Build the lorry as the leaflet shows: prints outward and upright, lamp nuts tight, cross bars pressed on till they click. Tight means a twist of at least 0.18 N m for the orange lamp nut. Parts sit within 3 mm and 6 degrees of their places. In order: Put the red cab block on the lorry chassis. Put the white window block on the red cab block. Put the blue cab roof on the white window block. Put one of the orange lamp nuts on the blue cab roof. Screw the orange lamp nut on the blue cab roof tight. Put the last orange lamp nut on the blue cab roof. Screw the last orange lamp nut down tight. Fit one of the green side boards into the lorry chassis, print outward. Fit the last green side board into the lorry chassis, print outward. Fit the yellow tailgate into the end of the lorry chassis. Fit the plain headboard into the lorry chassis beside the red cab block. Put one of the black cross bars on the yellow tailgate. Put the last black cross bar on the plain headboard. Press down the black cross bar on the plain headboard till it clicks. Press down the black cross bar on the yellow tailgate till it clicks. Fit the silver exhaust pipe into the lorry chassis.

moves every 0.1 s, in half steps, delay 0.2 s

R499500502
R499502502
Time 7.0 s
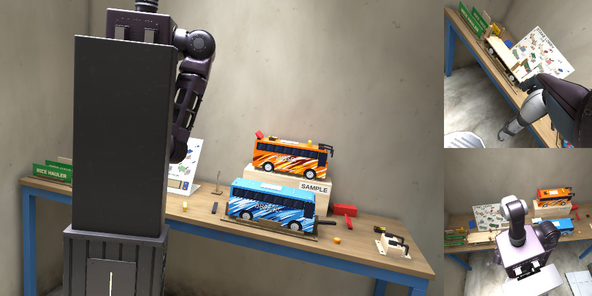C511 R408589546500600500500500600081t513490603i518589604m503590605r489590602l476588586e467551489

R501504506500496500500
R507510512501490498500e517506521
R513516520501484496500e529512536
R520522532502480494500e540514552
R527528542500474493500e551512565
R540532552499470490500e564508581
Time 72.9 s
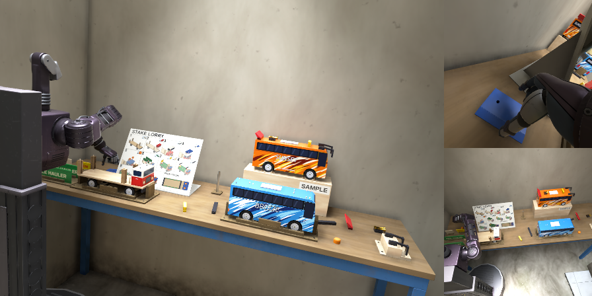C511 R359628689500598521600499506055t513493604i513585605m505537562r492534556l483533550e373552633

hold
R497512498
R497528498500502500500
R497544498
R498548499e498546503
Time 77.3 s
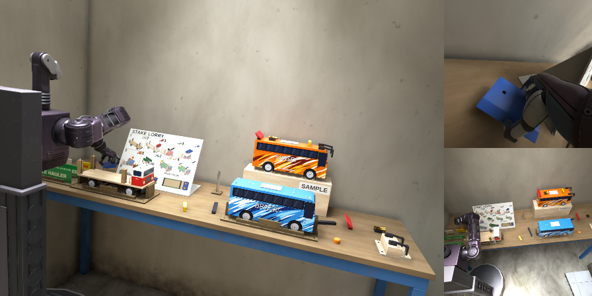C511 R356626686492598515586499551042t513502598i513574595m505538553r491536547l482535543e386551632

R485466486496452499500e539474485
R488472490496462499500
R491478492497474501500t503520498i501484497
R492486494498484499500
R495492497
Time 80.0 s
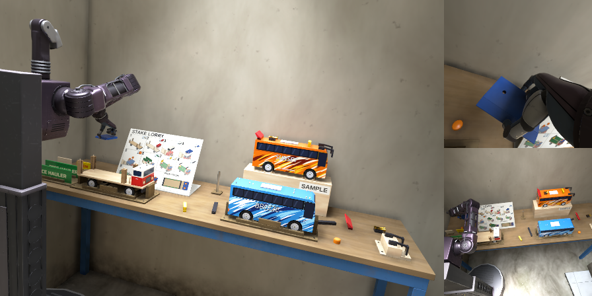C511 R353588683488599508562501578042t514501598i512574595m505538553r491536547l482535543e394513628

hold
hold
hold
B496495500
B488485500
B477473501
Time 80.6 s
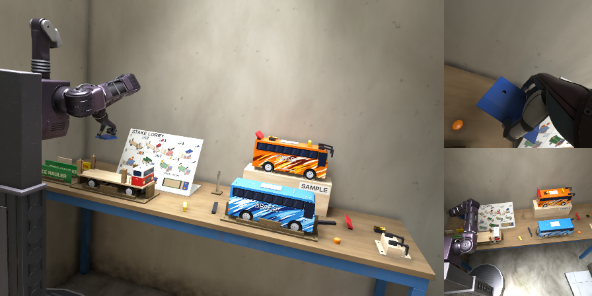C511 R353589683488599508562501578042t514501598i512574595m505538553r491536547l482535543e395513628

B469463501
B465458501
B466459501
B472466501
B480477501
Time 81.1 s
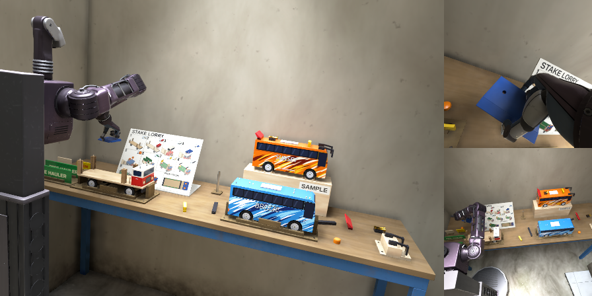C511 R368588660488599509562501578042t514501598i512574595m505538553r491536547l482535543e408513609

Rt500521498 B492490500
hold
hold
hold
hold
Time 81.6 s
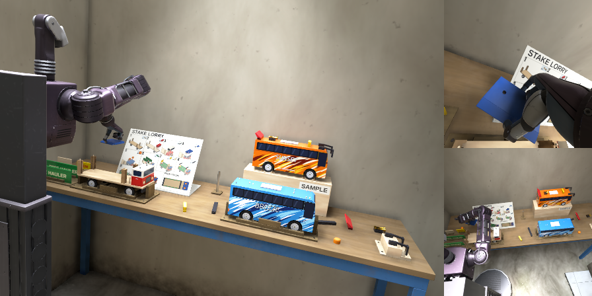C511 R370589658488599508562501578042t513502598i512574595m505538553r491536547l482535543e412513602

hold
hold
hold
hold
hold
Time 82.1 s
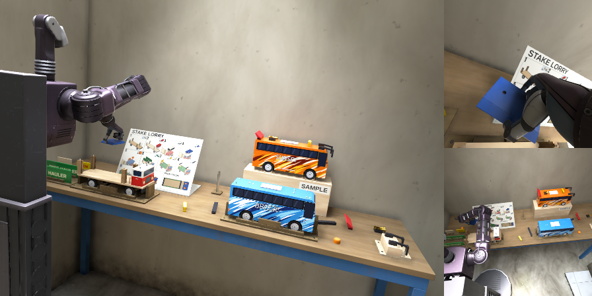C511 R371588657488599508562501578042t513502598i512574595m505538553r491536547l482535543e412513602

hold
R506498492500492500500
R515496484500482500500
R533494472498464499500
R546492459497450501500
R556492448497440501500e595480443
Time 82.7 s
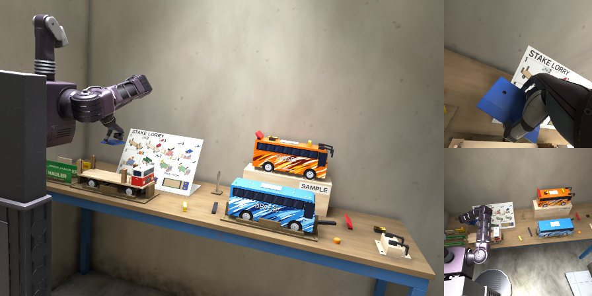C511 R373588655488599507555501583042t513502598i512574595m505538553r491536547l482535543e418512600

R558492445497436501500e603492431
R558494445497434501500e603510424
R557496446497436501500e599524419
R557498446497436501500e586526417
R554498447497436501500e573530419
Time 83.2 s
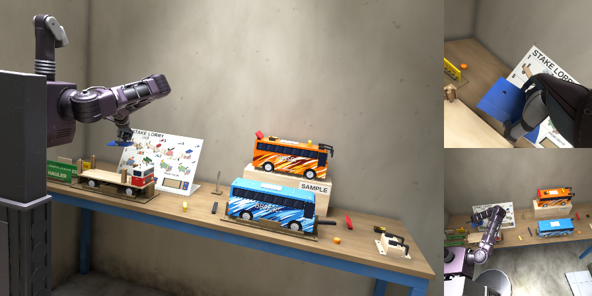C511 R389587641486599497500503600041t513502598i512574595m505538553r491536547l482535543e443512582

R553498449496434502500e559530424
R554500451496434502500e547528433
R556502455497434501500
R553504456497434501500
R551504455494432501500
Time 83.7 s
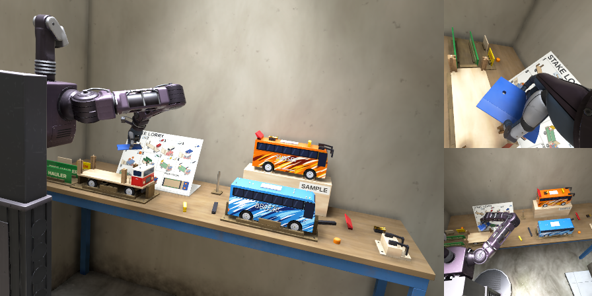C511 R403587628490599488447505585041t513502598i512574595m505538553r491536547l482535543e457520564

R551506455494432501500
R551510459494432501500
R549514463496436499500
R543522468496444499500t502521498e498514506
R534528474496456499500
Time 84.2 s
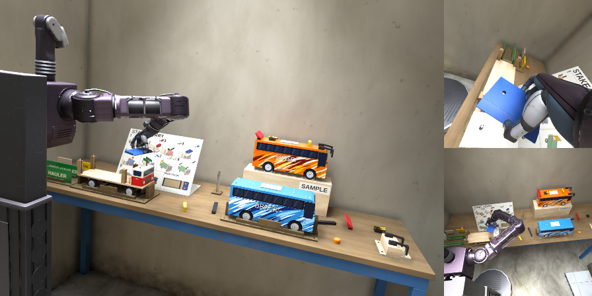C511 R417589617498598480410507543041t513502598i512574595m505538553r491536547l482535543e461528558

R517530485498474499500
R504526493
R498514499
R497504501
hold
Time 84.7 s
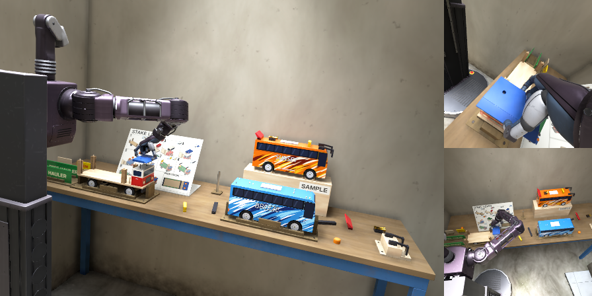C511 R422595613502598479403507523041t514502598i512574595m505538553r491536547l482535543e460531560

hold
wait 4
R496498499
hold
R497500501
R497500501
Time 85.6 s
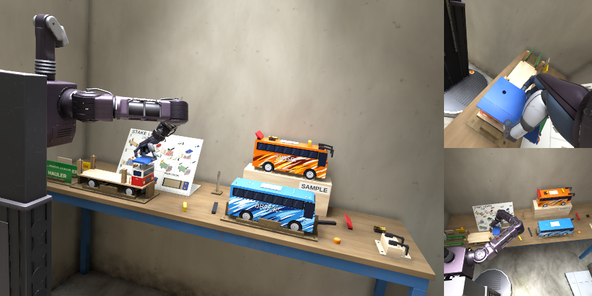C511 R422596614503598479403508524041t514502598i512574595m505538553r491536547l482535543e460531560

hold
hold
R501504498498502499500
R503510499497504498500
R501512498
R498508499
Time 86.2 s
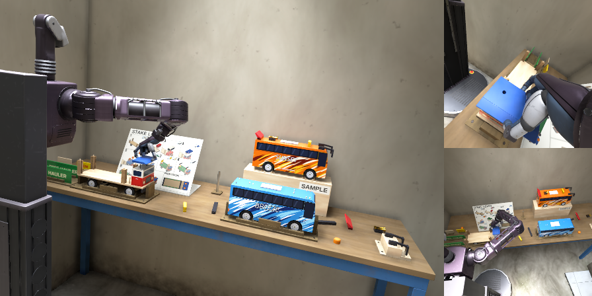C511 R422596614503598478403508524041t514502598i512574595m505538553r491536547l482535543e460531560

R496504499
R496504499
R497504501
R498504499
R498506499
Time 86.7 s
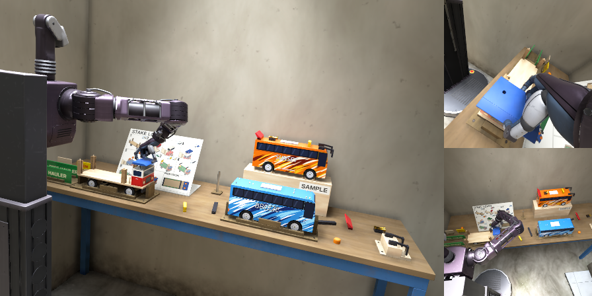C511 R422599614503597477404509525041t514502598i512574595m505538553r491536547l482535543e460532561

R498506499
R498504499
hold
hold
hold
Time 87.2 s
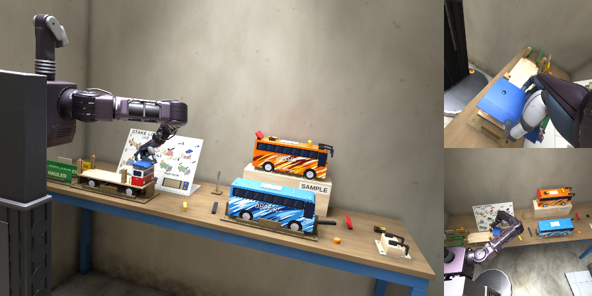C511 R422600614503597477404509525041t514502598i512574595m505538553r491536547l482535543e460533561

R498506499497500501500
R498514499494500501500
R498518499
R497516498
R498510499
hold
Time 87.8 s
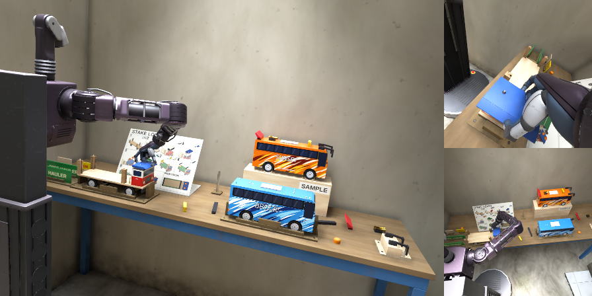C511 R422603614502597475404509525041t514502598i512574595m505538553r491536547l482535543e459534562

hold
Rt501516499i501487498
Rt500505500i500496500
Rt500499501i500501501
Rt500496504i500503504
R498500499t499494507i500505507
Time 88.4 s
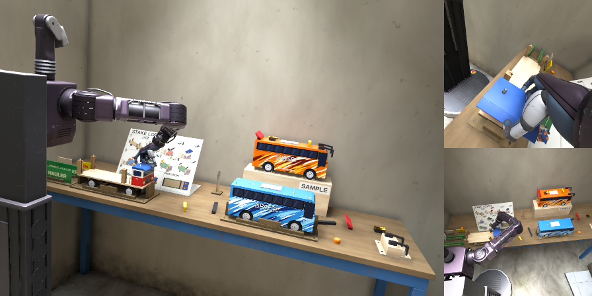C511 R422603614503597475404509525043t514501598i512575595m505538553r491536547l482535543e459535563

Rt500491505i501511508m500499504r500499503l501498502
Rt501494502i501507506m500499506l500499502
Rt499499500m500499506r500498506l500498505
Rm500500505r500499503l500499503
Rm500500504
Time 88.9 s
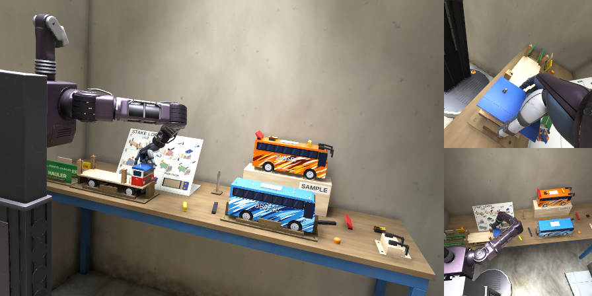C511 R422604614503597475404509525056t514493604i513586604m505536559r491535551l482533546e459535563

Rr500500502l501500501
Rl501500501
hold
Rr500500502l500500501
Rl500500502
hold
Rr500499501
Rr500499501
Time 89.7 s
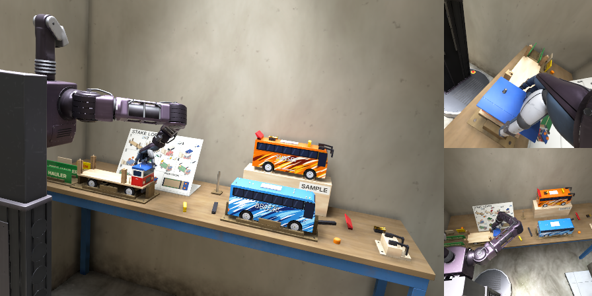C511 R422603614502597475404509525054t513494604i513585605m505536562r492534556l482533550e459535563

hold
Rr500500501
hold
hold
hold
hold
hold
hold
hold
hold
Rr500501501
hold
hold
hold
hold
hold
hold
hold
hold
hold
Rr500499500
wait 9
Rr500501500
hold
R498498499
R498486499
R497472501
R497454501e504476493
R497444498e503470492
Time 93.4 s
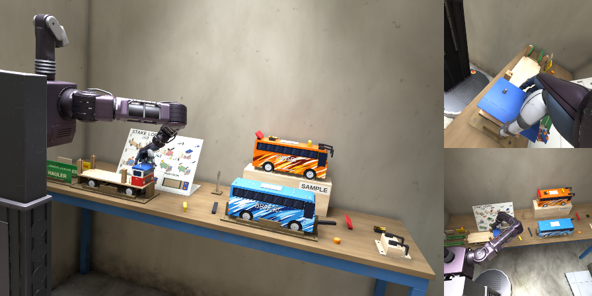C511 R422602614502597475404509525054t513494604i513585605m505536562r492534555l482533550e459534562

R497450498r500499500
R497468498i499500501
R497484501
hold
hold
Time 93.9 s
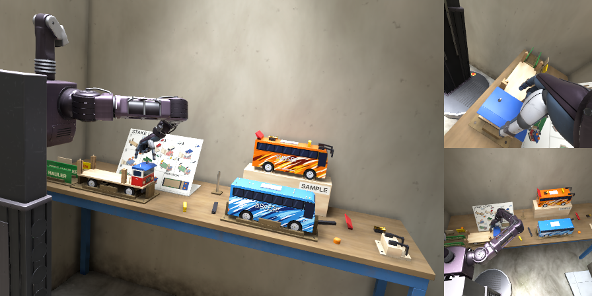C511 R422591614503597475404509525055t513494604i513586605m505536562r492533555l482533550e460529561

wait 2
Ri501500500m500500501
Rt500499500i502501500m500501510
Rt500497500i505503500m499512529
Rt500496499i506504499m499531539
Ri505503499m500549532
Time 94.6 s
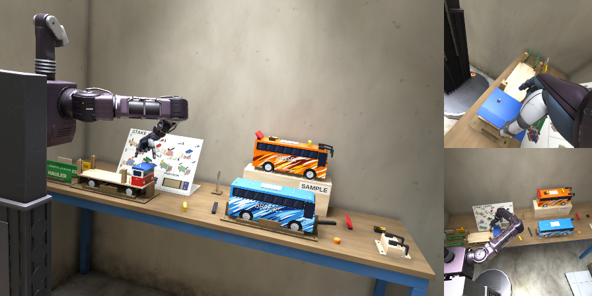C511 R422591614502597475404509525057t513492604i514586605m505537574r492533555l482533550e460529561

Rm501542516
Rm501526503
Ri501503499m501510499
hold
hold
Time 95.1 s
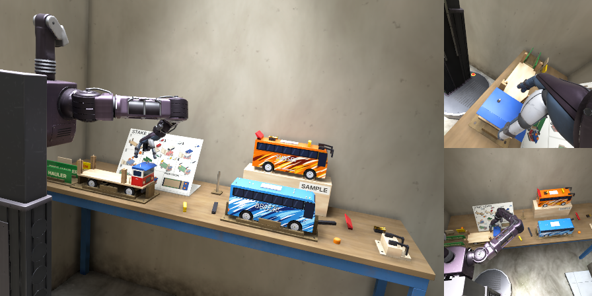C511 R422591614502597475404509525081t513490603i519586605m505588606r492533555l482533550e460529561

Rm500501500
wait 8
R489498502502504501500t500516502i500489501m500489500
R477498509503510499500t500517502i500488501m500488500
R456498519506520499500t500515501i500489500m500488500
R440500530508528498500t500510500i500492499m500488500
R430502538512532500500t500504500i500492500m500489500e491488518
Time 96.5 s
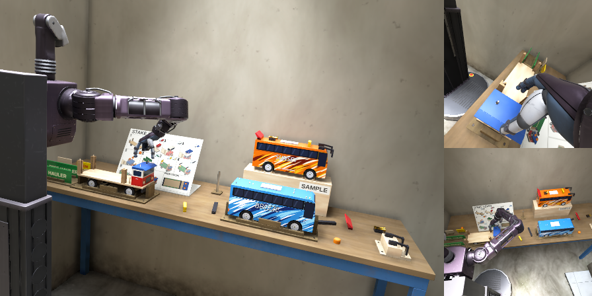C511 R418591616501597476406509532060t513505605i520576606m505579605r492533555l482533550e460529561

R428504541512530500500t500505500i500499500m500498500e486490529
R440504537510524499500t501512499i500497500m500497499r500501499l500500499e485488526
R451504530508518498500t500503500m500498500r500501500l501500500e486490524
R467504521506512499500t500509499i500493500m500492499r500500498l500500499
R478500515504508501500t499495500i500498500m500498500r500500501l500500501
